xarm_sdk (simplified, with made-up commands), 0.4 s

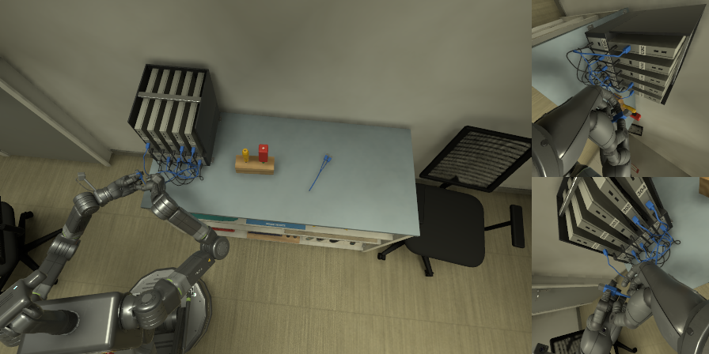R 536 -170 272, 38 89 -25, 68 -45 -59, 19, tips 17 23 106, 17 70 108, 6 44 74, -10 40 66, -21 39 59. L 551 -180 289, 16 -96 25, -60 10 80, 1, tips 18 -35 106, 20 -56 108, 7 -45 63, -10 -43 56, -22 -42 51. Base. Camera 83 -616 1354, 35 -5 -93, -12 -99 1
right.set_servo_cartesian([535.8, -169.9, 272.3, -112.7, -50.6, -5.2])
right.set_gripper_position(165)
right.move_thumb(17.0, 23.3, 106.2)
right.move_index(16.9, 70.0, 107.7)
right.move_middle(6.4, 43.8, 74.1)
right.move_ring(-9.7, 40.4, 66.0)
right.move_little(-21.3, 38.9, 59.3)
left.set_servo_cartesian([551.2, -179.7, 288.5, 72.8, -33.6, 19.5])
left.set_gripper_position(6)
left.move_thumb(17.8, -34.7, 106.2)
left.move_index(19.7, -56.1, 108.2)
left.move_middle(6.5, -44.6, 62.8)
left.move_ring(-10.0, -42.8, 55.6)
left.move_little(-21.7, -41.6, 51.0)
base.move(0.0, 0.0, 0.0)

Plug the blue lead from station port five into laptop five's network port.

right.set_servo_cartesian([537.0, -166.4, 271.8, -112.7, -50.6, -5.3])
right.set_gripper_position(166)
right.move_thumb(16.8, 22.9, 106.9)
right.move_index(16.7, 69.9, 107.6)
right.move_middle(6.4, 43.9, 73.9)
right.move_ring(-9.8, 40.7, 65.3)
right.move_little(-21.3, 39.0, 59.6)
left.set_servo_cartesian([550.3, -179.6, 289.3, 72.8, -33.7, 19.5])
left.set_gripper_position(0)
left.move_thumb(19.2, -46.5, 100.1)
left.move_index(21.0, -45.0, 101.0)
left.move_middle(6.5, -44.7, 62.7)
left.move_ring(-10.3, -42.7, 55.4)
left.move_little(-21.2, -41.5, 51.1)
